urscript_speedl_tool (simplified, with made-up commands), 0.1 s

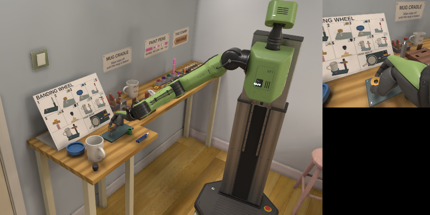R -215 832 1308, -57 79 -23, -36 1 93, 15, tips 15 26 124, 15 68 125, 7 45 63, -10 43 55. Base. Camera 892, 2 47 88, 100 -5 0

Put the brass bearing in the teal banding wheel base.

speedl(in_tool([-0.032, -0.004, 0.033, 0.17, 0.06, -0.30]), a=5)
rq_move(255)
set_thumb([0.000, 0.000, 0.000])
set_index([0.000, 0.000, 0.000])
set_middle([0.000, 0.000, 0.000])
set_ring([0.000, 0.000, 0.000])
set_base([0.000, 0.000, 0.00])
